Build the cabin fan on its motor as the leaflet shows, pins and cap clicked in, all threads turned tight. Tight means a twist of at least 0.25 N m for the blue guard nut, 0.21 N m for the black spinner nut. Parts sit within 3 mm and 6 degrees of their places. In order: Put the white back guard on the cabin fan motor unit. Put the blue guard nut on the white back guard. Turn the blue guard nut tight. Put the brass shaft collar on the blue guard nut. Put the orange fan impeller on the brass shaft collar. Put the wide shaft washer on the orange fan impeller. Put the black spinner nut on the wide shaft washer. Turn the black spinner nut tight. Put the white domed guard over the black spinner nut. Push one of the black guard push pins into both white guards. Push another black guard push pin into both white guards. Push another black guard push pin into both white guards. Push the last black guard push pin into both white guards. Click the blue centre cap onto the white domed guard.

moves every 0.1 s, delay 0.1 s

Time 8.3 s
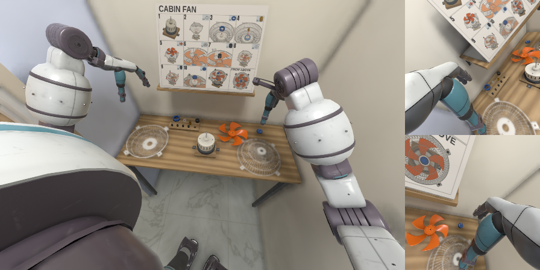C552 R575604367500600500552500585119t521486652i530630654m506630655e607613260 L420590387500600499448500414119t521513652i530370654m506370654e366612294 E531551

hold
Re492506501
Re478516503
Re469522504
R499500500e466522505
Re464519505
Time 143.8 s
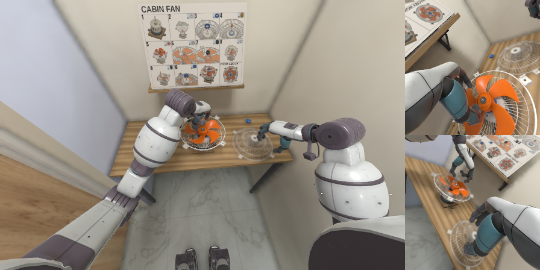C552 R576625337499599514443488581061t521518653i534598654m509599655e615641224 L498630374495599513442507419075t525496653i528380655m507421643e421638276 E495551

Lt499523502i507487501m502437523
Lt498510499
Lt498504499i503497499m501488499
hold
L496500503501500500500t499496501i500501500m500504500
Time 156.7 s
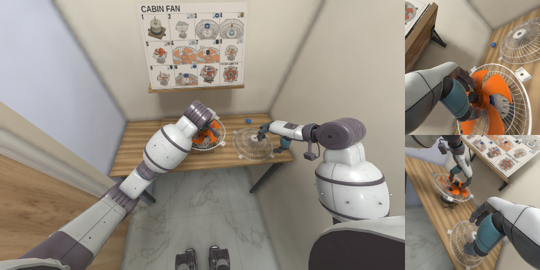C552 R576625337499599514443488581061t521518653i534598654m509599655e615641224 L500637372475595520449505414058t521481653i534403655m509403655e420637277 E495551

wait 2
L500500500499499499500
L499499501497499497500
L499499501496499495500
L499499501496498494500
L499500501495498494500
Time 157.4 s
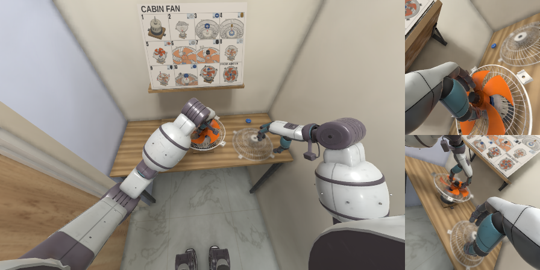C552 R576625337499599514443488581061t521518653i534598654m509599655e615641223 L500637372480597515451503413058t521482653i534403655m509403655e421638277 E495551

L498499502495498494500
L498499501495498494500e500500500
L498500501495498493500e495498502
L498499502496498493500e492496503
L498499502496498494500e492495504
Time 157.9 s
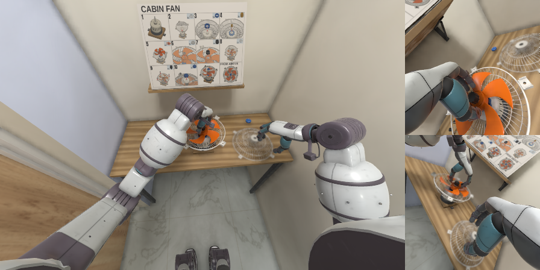C552 R576625337499599514443488581061t521518653i534598654m509599655e615641223 L500636373493600505455501411058t521482653i534403655m509403655e420637278 E495551

L499499501496498494500
L499500500496498495500e498499500
L498500496497498496500
L494499490
L496501486
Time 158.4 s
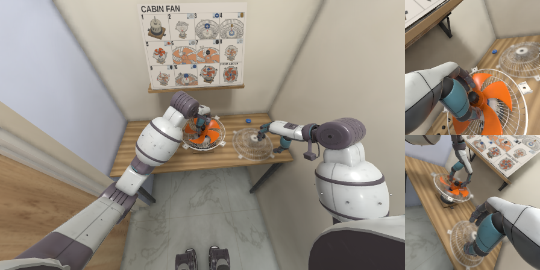C552 R576625337499599513443488581061t521518653i534598654m509599655e615641223 L499636371500600499458499409058t521482653i534403655m509403655e418637277 E495551

L503500487
L510500489
L513500488
L510501486m500505499
L504501483m500506499
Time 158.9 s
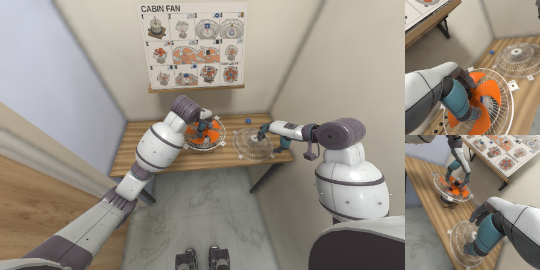C552 R575625337499599513443488581061t521518653i534598654m509599655e615641223 L503636363500600500458500409061t521482653i534403655m509397655e419639274 E495551

L497500483m500508499
L491500486m500509499
L485500491m499510498
L482501497m498508499
L478501504
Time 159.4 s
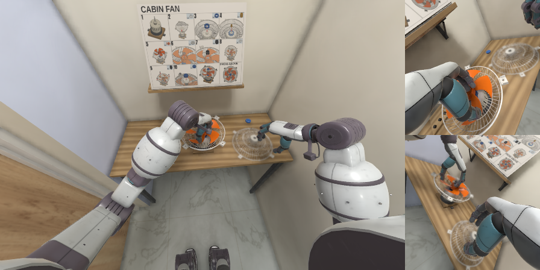C552 R575625337499599514443488581061t521518653i534598654m509599655e615641224 L498635358500600501456500410054t521482653i534403655m511410653e415641270 E495551

L473502511m498499501
L474505515m498495501
L482505515m499494501
L489502516i499493501m500495501
L497502518i500490501
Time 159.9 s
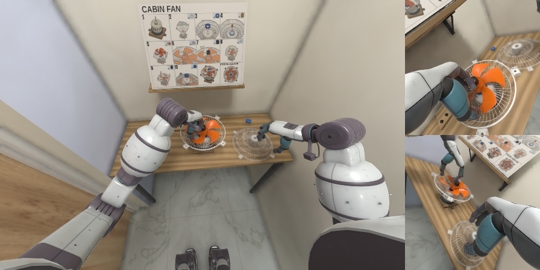C552 R576625337499599514443488581061t521518653i534598654m509599655e615641224 L489636364500600500457500410053t521481653i533411654m508405654e409638270 E495551

L504502518i500488501
L511502515499500501500i502486501
L516502510i502486501m500499500
L519500504i503491500
L521500496
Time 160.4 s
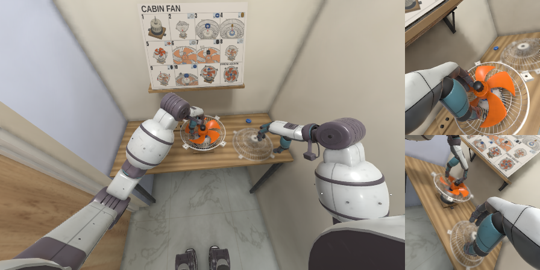C552 R576625337499599513443489581061t521518653i534598654m509599655e615641223 L493636370499600499458499409062t521481653i534396655m509403655e414637274 E495551

L523499491i501503500
L521500489i499506500
L517500488i499507500
L511501486m501505499
L504501483
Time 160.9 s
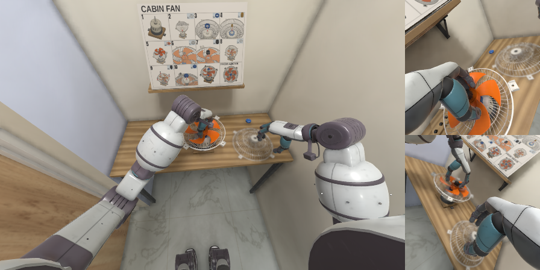C552 R576625337499599513443488581061t521518653i534598654m509599655e615641223 L503636364499600499458499409061t521482653i534402655m509398655e419639274 E495551

L497500483m501508499
L490500486
L485500491m499509499
L482501497m498507499
L478501504
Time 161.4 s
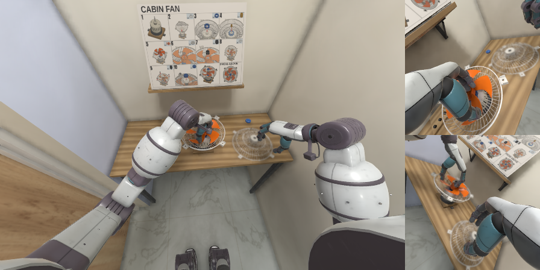C552 R575625337499599514443488581061t521518653i534598654m509599655e615641224 L499636358500600500456500410056t521482653i534403655m511408654e415640270 E495551

L472503511
L474505515m498495501
L481505515m498494501
L488502517i500493501m499495501
L496502518i500490501m500496501
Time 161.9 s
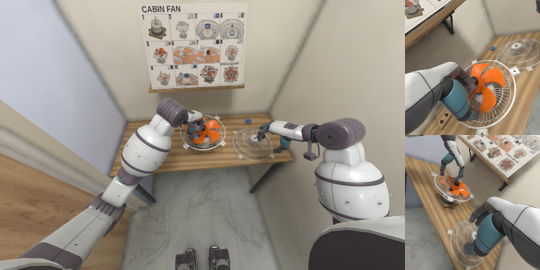C552 R576625337499599514443488581061t521518653i534598654m509599655e615641224 L488636365500600500457500410053t521481653i533411654m508404654e409638270 E495551

L503503517i500488501
L510502515i501486501m501499500
L516502510i502485501
L519501504i503490500
L521500497
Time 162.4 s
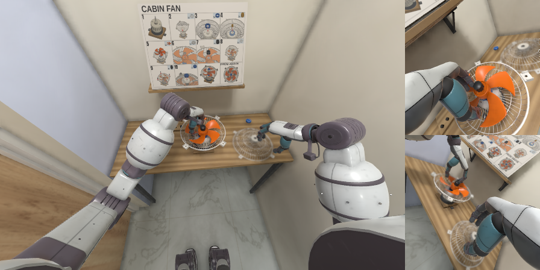C552 R576625337499599513443489581061t521518653i534598654m509599655e615641223 L493637369499600499458499409062t521481653i533396655m509403655e414637274 E495551

L523499492i501501500
L521500489i500506500
L517501487i499507500
L510501485
L504501483m500506499
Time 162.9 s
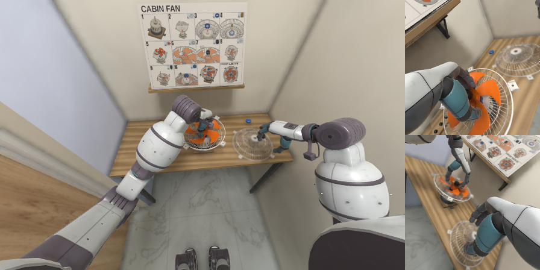C552 R576625337499599513443488581061t521518653i534598654m509599655e615641223 L503636364499600499457499409061t521482653i534402655m509398655e419639274 E495551

L497500484m500507499
L490500486m500509499
L485500491
L481501497m498507499
L477501504m498505499
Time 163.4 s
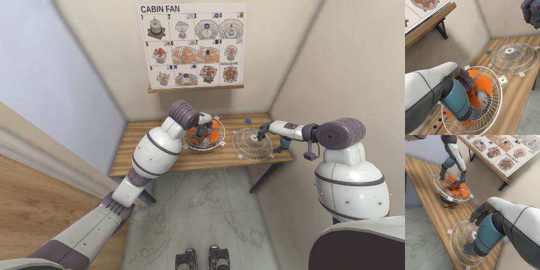C552 R575625338499599514443488581061t521518653i534598654m509599655e615641224 L498635358500600500456500410055t521482653i534402655m511410653e415640270 E495551

L472503511
L474505515m498495501
L481505515m498495501
L488502517m499495501
L495502518i500490501
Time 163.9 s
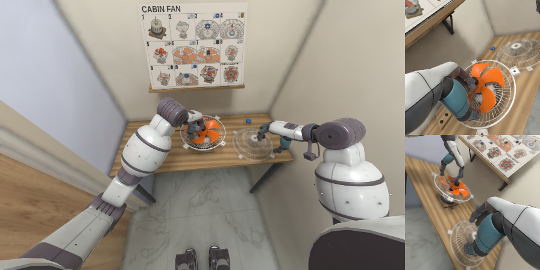C552 R576625337499599514443488581061t521518653i534598654m509599655e615641224 L489636364500600500457500410053t521481653i533411654m508405654e410638270 E495551

L503502517i501488501m501498501
L510502515i501486501m501499500
L516502510i502485501
L519501504i503489501
L515500500
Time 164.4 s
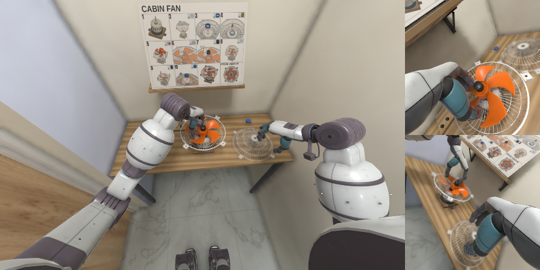C552 R576625337499599513443488581061t521518653i534598654m509599655e615641223 L494636369499600499458499409062t521481653i534395655m509403654e414637274 E495551

L507499499i502501500
Li500506500
Li499507499
Li499506500
Li499506499
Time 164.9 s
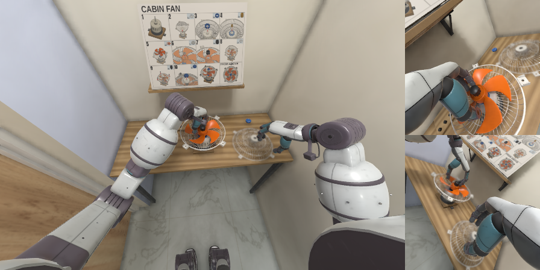C552 R576625337499599514443488581061t521518653i534598654m509599655e615641223 L495636370499600499457499410061t521482653i535398655m509403654e415637275 E495551

L501500499i498507500
L509500494
L518500489i499507500
L520501487500498500500i500507499
L517501487500496500500i500503499
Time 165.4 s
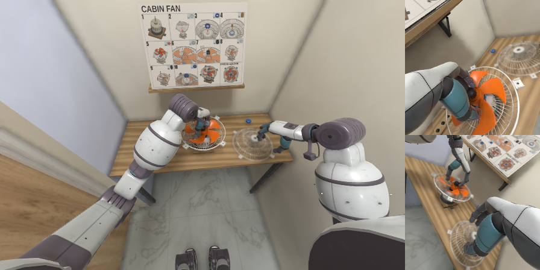C552 R576625337499599513443488581061t521518653i534598654m509599655e615641223 L501636367499600499459499409059t521482653i533406654m509398655e419639275 E495551

L510501485500494500500i500498500m500505500
L504500483500494500500i500496501m500507500
L497500484499494500500m500508499
L492500487499494500500m499510498
L487501492500494500500m498510498
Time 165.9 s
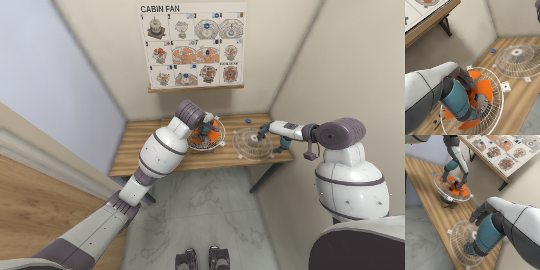C552 R575625337499599514443488581061t521518653i534598654m509599655e615641224 L503636359500600499468499405059t521482653i533403655m511402655e421642270 E495551

L483501497500493501500
L477502503499493501500m498501500
L475503507499493500500m498496501
L479505509499493500500m498495502
L485502510499493501500i500496500m499495501
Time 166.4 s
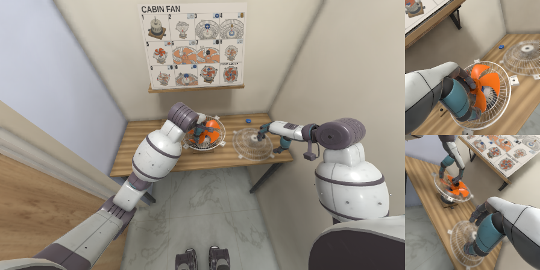C552 R576625337499599514443488581061t521518653i534598654m509599655e615641224 L493636360500600500478500402053t521482653i533410654m508406654e418643267 E495551

L492502513499493501500i500492500m501497501e501497507
L497502515499493501500i501490500m501498500
L503502516499494501500i501487501m501499500
L510502515500494500500i502486501
L516501511500494500500i503488501e508494514
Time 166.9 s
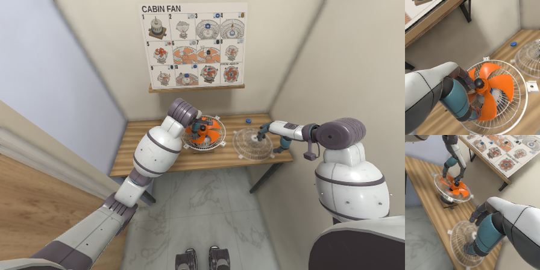C552 R576625337499599513443489581061t521518653i534598654m509599655e615641223 L493637367500600499492499400060t521481653i533399655m509403655e421641271 E495551

L520500505500495500500e502490518
L524499502500495501500e504490518
L526500500500495500500i500504500e504488520
L524499498500494500500i499506500e500487520
L519501494500494500500i499506500e499489516
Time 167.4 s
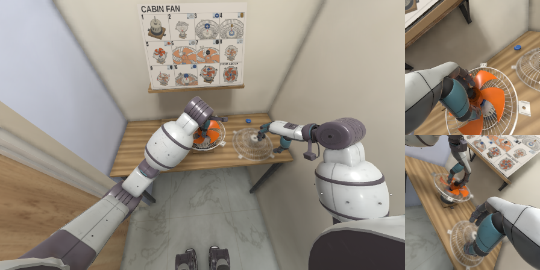C552 R576625337499599513443489581061t521518653i534598654m509599655e615641223 L505636367499600499503499400062t521482653i534400655m509398655e423635281 E495551

L515501490500495500500i499504500m501505499e502495508
L510500487500495500500m501507499e500497505
L505500484500495499500m500509499e496497503
L498500484500494499500m499511499e493498501
L491500487499493500500m498511498e494500497
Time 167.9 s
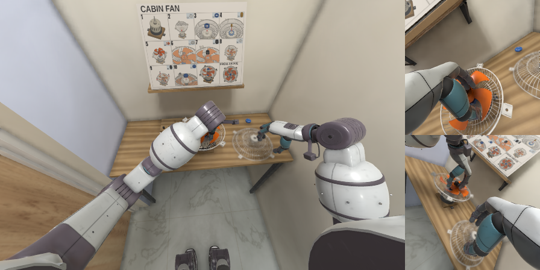C552 R575625337499599513443488581061t521518653i534598654m509599655e615641224 L508636361500600500512500401059t521482653i534403655m511402655e421633284 E495551

L487500491499494500500
L479500494499493501500
L475503496499493501500m498498501
L478504499499493500500m498496502
L482502503499493500500m500496501
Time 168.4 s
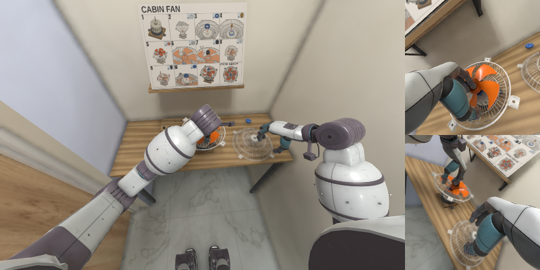C552 R576625337499599514443488581061t521518653i534598654m509599655e615641224 L500636358500600500522500402053t521482653i534409654m508407654e417634281 E495551

L486502508499493500500i500492501m501496501
L489502513499494501500i500489501m501497500
L495502517499494501500i501487501
L501502519499493500500i501484501
L508503518499494500500i503479501
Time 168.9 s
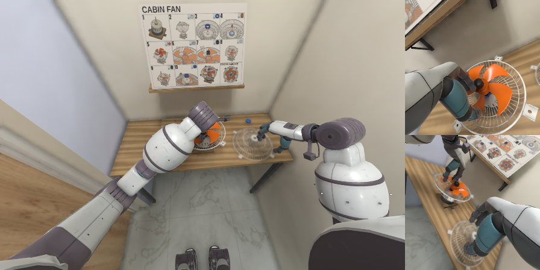C552 R576625338499599514443488581061t521518653i534598654m509599655e616641225 L496636364500600499535499406050t521481653i530419652m509403654e420634283 E495551

L514503518500495500500i504474502e517496513
L518503518500495500500i506468503e519495513
L521503519500496500500i508465503
L503503505500501500500t500497500i510463503m500502500 B500500500
L504504506499500500500i512459503
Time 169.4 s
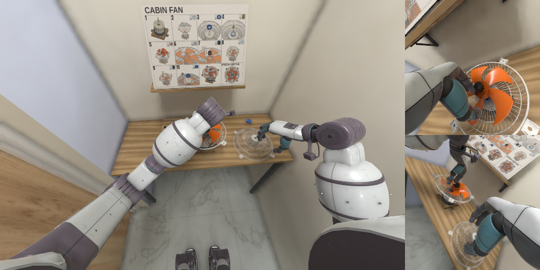C551 R576624338499599514443488581061t521518653i534598654m509599655e616641225 L498636365499600499542500409051t521481653i529416652m509403654e425634286 E495551

Lt500498500i512462501
Li503497500
Li496518501
L498498496501501500500i494523501
L499499498i496516500
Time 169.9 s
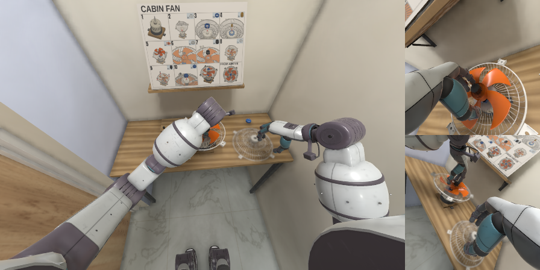C552 R576625338499599514443488581061t521518653i534598654m509599655e616641224 L498637366498600498543499410058t521479653i535396655m509405654e426633286 E495551

Li498511499
Li498511499
Li499511499
L501500499500501500500t500499500i499501500m500502500
L498500502500504499500t500496500i500499500m500505500
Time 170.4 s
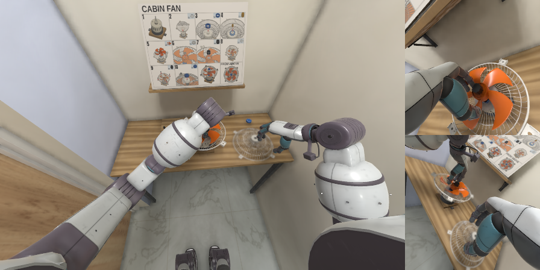C552 R576625337499599513443488581061t521518653i534598654m509599655e615641223 L498637366498600498543499410056t521479653i534400655m509405654e425633285 E495551

L498500506501507498500
L499500512501511499500t500501500i501500500m500499500
L502501514500513499500t500497500i500504500m500501500
L506501512500514499500t500501500i500501500m500500501e489493505
L508501508500514500500t500497500i500503500m500502500
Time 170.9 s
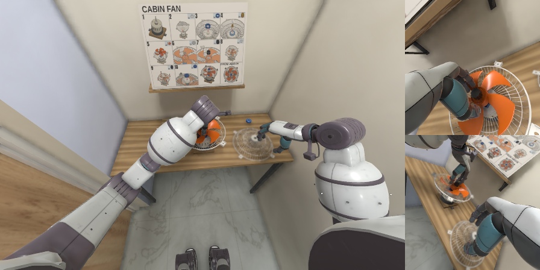C552 R576625337499599514443488581061t521518653i534598654m509599655e615641223 L499637372500600499524499403050t521476653i534402655m509409654e420631286 E495551

L505500505501514500500i500505500
L502500502501512499500
L501500500500507499500i500505500
L500500500i500501500m500501500
Lt501494499i500502499m500503499
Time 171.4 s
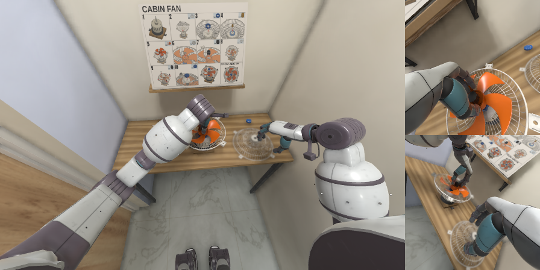C552 R576625337499599514443488581061t521518653i534598654m509599655e615641224 L500637373499600499507499400045t521474653i534407655m509410654e416629287 E495551

Lt500500499i500502500m501500500
Lt500501500i500503500m500499500
hold
Li500501500
hold
hold
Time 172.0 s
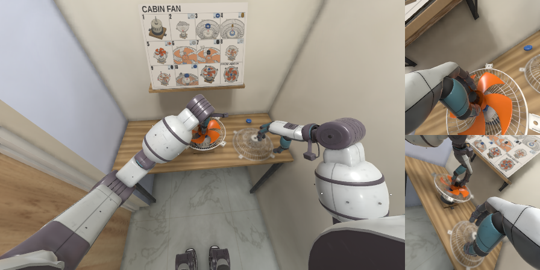C552 R576625337499599514443488581061t521518653i534598654m509599655e615641224 L500637373500600499508499400044t521474653i534410654m509410654e416629287 E495551

Lt500498500i500502500m500502500
L500500500500499500500t500495500i500505500m500504500
Lm500504500
Lt500496500i500505500m500504500
Lt500496500i500505500m500504500
Lm500504500
Lt500496500i500505500m500504500
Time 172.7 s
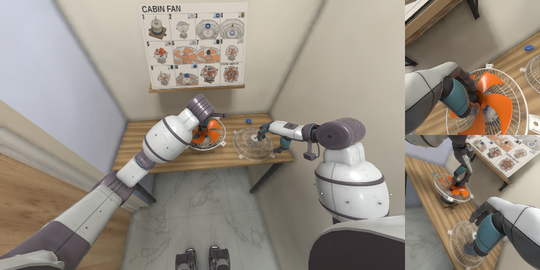C552 R576625337499599514443488581061t521518653i534598654m509599655e615641224 L500637373500600499508499400030t522467653i534418654m509417654e416630287 E495551

L500500500500501500500t500496500i500505500m500504500
L500500500500507500500t500496500i500505500m500504500
L499500500500514499500t500501500i500499500m500504500
L499500500500517499500t500495499i499503499m500501500
L499500500500517500500t501485496i499507498m500505498
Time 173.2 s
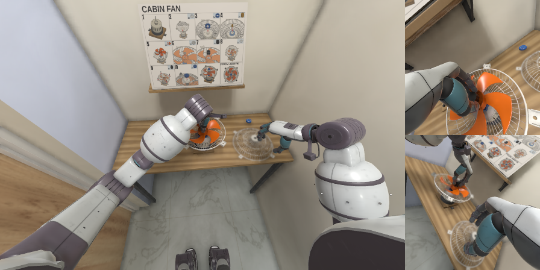C552 R576625337499599514443488581061t521518653i534598654m509599655e615641224 L500637373500600499495499400025t522466654i534420655m509421654e411628286 E495551

L499500500500517500500t502475492i498513496m500508496e481491500
L500500500500517499500t502474491i498514495m499510495
L500500500500517499500t501474492i498514496m499510496
L500499501500518499500t499475492
L500499501500518499500i498515496
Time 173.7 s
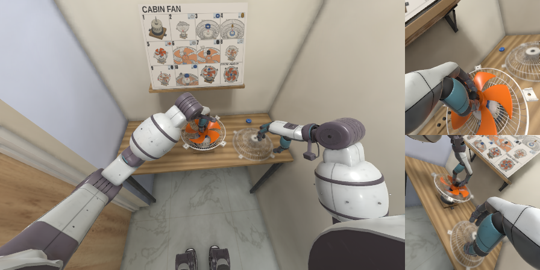C552 R576625337499599514443488581061t521518653i534598654m509599655e615641224 L500637373499600500460499408019t525462653i534422655m508424653e403624287 E495551

L500499501500517499500i498515495
L500499501500517499500
L500500500499518499500
L500499500499518500500t496475491
L501499500500517500500
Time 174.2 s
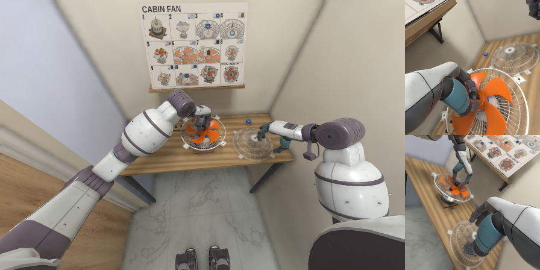C552 R576625337499599514443488581061t521518653i534598654m509599655e615641224 L500637373500600499436499423019t526462653i534422655m508424653e397619288 E495551

L501499500500511499500
L500499500
Lt494475492m501508497
hold
hold
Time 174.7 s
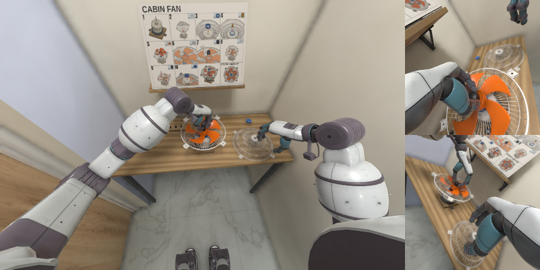C552 R576625337499599514443488581061t521518653i534598654m509599655e615641224 L500637373500600499427500431019t525462653i534422655m508424654e396618289 E495551

hold
Lt493475491
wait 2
Lt496487496i499507498m500504498
Lt501500500i500500501m500501500
Lt500501500i500499500m500499500
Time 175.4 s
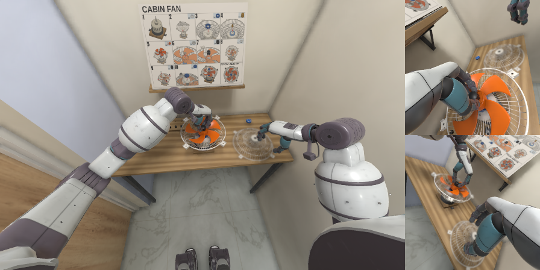C552 R576625337499599514443488581061t521518653i534598654m509599655e615641224 L500637373500600499427500431021t526463653i534421655m508423654e396618289 E495551

hold
Lt499500500i500499499m500499500
Lt499501500m500498500
Lt499504500i500495500m500494500
Lt496508499i500493500m501490500
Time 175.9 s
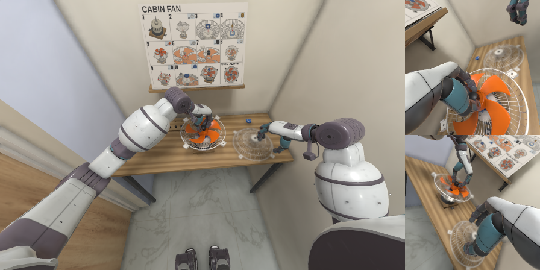C552 R576625337499599513443488581061t521518653i534598654m509599655e615641224 L500637373500600499427500432026t526466654i534418655m508420654e396618289 E495551

Lt496506499m501491500
Lt497503500m501496501
hold
Lm500501500
Lt499499500
hold
Lt499500500
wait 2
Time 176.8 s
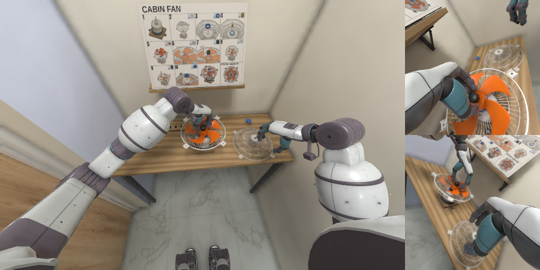C552 R576625337499599514443488581061t521518653i534598654m509599655e615641224 L500637373500600499427500432038t521471653i534413655m509413654e396618289 E495551

Le504505498
Le515516493
Le525525489
Le529526487
Le531524487
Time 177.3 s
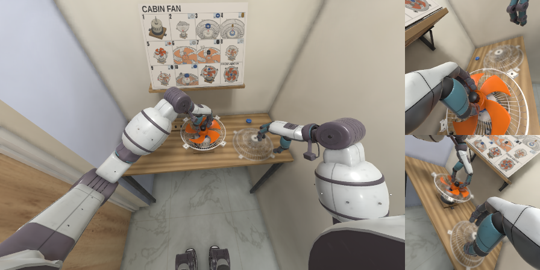C552 R576625337499599513443488581061t521518653i534598654m509599655e615641224 L500637373501600499427500432038t521471653i534412655m509413654e405627284 E495551

Le532522488
Le534522488
L500501500e528516491
Le514507496
R500500500
